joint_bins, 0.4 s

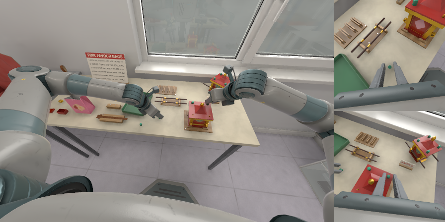R joints 70 43 -65 133 -125 94 63, 581 -153 140, 52 16 -84, 29 -96 0, 25. L joints 85 46 -101 132 -124 63 52, 530 120 33, 34 -30 -89, -66 -75 0, 30. Torso joints 594. Base. Camera 131 12 564, 63 10 -77, 15 -99 0

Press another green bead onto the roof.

130 161 145 118 147 116 104 50 127 128 128 126 128 127 127 0 128 128 128 128
